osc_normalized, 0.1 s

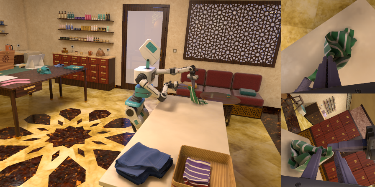R 550 128 206, 94 34 -3, 21 -49 85, 36. L 632 148 211, 17 30 -94, 87 -50 0, 2. Base. Camera 628 -2376 857, -24 92 -30, 96 27 5

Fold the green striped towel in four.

[0.045, 0.018, 0.004, 0.000, 0.000, 0.000, 0.44, 0.000, 0.000, 0.000, 0.000, 0.000, 0.000, 1.00, 0.000, 0.000, 0.000]
